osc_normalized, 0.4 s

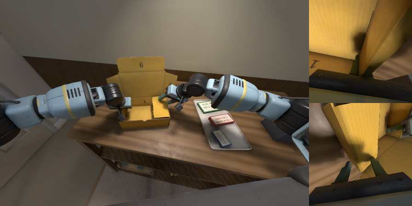R 600 -117 78, 43 48 -77, 2 84 54, 56. L 617 118 21, 43 -1 -90, 4 100 1, 9. Base. Head -7 46. Camera 197 -9 481, 69 -8 -72, -12 -99 0

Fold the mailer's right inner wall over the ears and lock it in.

[0.010, 0.045, -0.019, -0.373, 0.003, -0.006, -0.03, 0.000, 0.000, 0.000, 0.000, 0.000, 0.000, 0.92, 0.000, 0.000, 0.000, 0.000, 0.000]
